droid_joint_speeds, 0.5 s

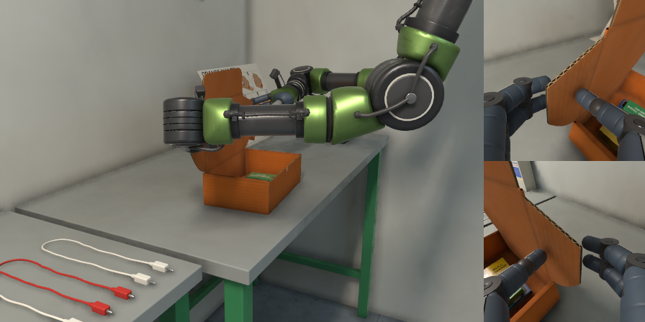R joints 16 13 75 74 -102 8, 624 -153 169, 66 67 -34, 71 -70 0, 39, tips 0 -28 146, 12 28 147, -12 28 147. L joints 17 13 75 74 -103 8, 625 157 169, 66 -66 -34, -71 -71 0, 27, tips 0 21 143, 12 -23 145, -12 -22 145. Torso joints 710. Base. Camera 153 983 387, 38 -88 -28, -92 -40 -1

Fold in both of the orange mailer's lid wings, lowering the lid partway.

[0.00, 0.00, 0.01, -0.01, 0.00, 0.00, 0.68, 0.000, 0.000, 0.000, 0.000, 0.000, 0.000, 0.000, 0.000, 0.000, 0.00, 0.00, -0.01, 0.00, 0.00, 0.00, 0.68, 0.000, 0.008, 0.003, 0.000, -0.002, 0.000, 0.000, -0.004, 0.000, 0.000, 0.000, 0.000, 0.000]
